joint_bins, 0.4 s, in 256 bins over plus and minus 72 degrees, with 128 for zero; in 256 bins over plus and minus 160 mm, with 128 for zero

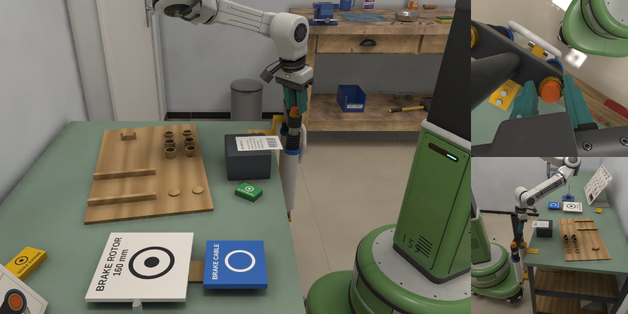R joints 37 74 121 118 -60 -59 -2, 238 -307 120, -22 -7 -97, -31 95 0, 33. Torso joints 595. Base. Camera 840 590 558, -36 -79 -49, -91 42 0

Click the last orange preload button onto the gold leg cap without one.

125 138 120 141 118 122 125 164 129 128 128 128
